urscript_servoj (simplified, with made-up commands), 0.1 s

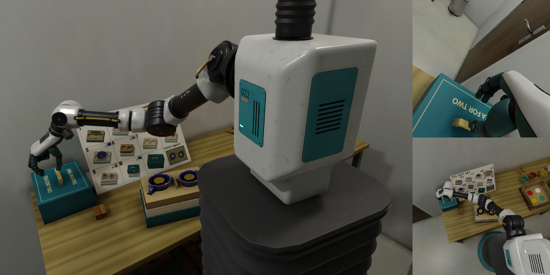R joints 26 46 67 49 -62 -24, 511 -592 156, 1 -12 -99, 100 7 1, 36, tips 15 21 124, 24 72 126, 7 72 125, -10 40 66, -21 39 59. Torso joints 437. Base. Camera 341 414 673, -35 -83 -43, -91 40 -3
servoj([0.4457, 0.8103, 1.1767, 0.8536, -1.0782, -0.4187])
rq_move(159)
set_thumb([0.015, 0.021, 0.124])
set_index([0.024, 0.072, 0.126])
set_middle([0.007, 0.072, 0.125])
set_ring([-0.010, 0.040, 0.066])
set_little([-0.021, 0.039, 0.059])
set_torso([0.437])
set_base([0.000, 0.000, 0.0000])

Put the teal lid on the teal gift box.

servoj([0.5029, 0.8452, 1.0292, 0.9735, -1.0689, -0.6533])
rq_move(158)
set_thumb([0.015, 0.022, 0.124])
set_index([0.024, 0.073, 0.126])
